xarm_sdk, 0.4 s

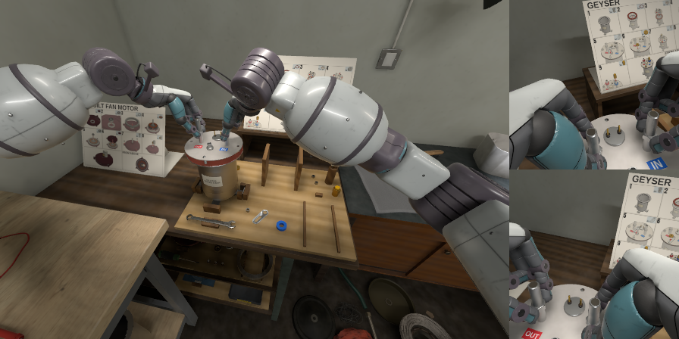R 734 201 284, 0 44 -90, 100 -1 0, 5, tips 21 40 153, 24 75 154, 8 56 79. L 733 296 284, 0 -44 -90, -100 1 0, 4, tips 22 -42 153, 24 -77 155, 9 -55 79. Base. Head 11 40. Camera 228 16 578, 75 14 -64, 19 -98 0
right.set_servo_cartesian([733.9, 200.9, 283.8, -179.8, -26.3, 89.5])
right.set_gripper_position(33)
right.move_thumb(21.4, 40.2, 152.7)
right.move_index(24.2, 74.7, 154.4)
right.move_middle(8.5, 55.9, 78.8)
left.set_servo_cartesian([733.5, 296.1, 283.7, -179.8, -25.8, -90.6])
left.set_gripper_position(26)
left.move_thumb(22.2, -42.0, 152.8)
left.move_index(24.3, -76.6, 154.5)
left.move_middle(8.6, -55.4, 78.8)
base.move(0.0, 0.0, 0.0)
head.move(10.8, 39.7)

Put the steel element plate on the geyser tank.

right.set_servo_cartesian([733.3, 200.8, 275.9, -179.9, -26.3, 89.7])
right.set_gripper_position(0)
right.move_thumb(25.3, 57.2, 147.7)
right.move_index(27.0, 57.3, 148.3)
right.move_middle(8.5, 56.1, 78.9)
left.set_servo_cartesian([732.4, 295.4, 276.0, -179.7, -25.8, -90.7])
left.set_gripper_position(0)
left.move_thumb(25.2, -59.5, 147.0)
left.move_index(26.6, -60.0, 148.9)
left.move_middle(8.6, -55.4, 78.7)
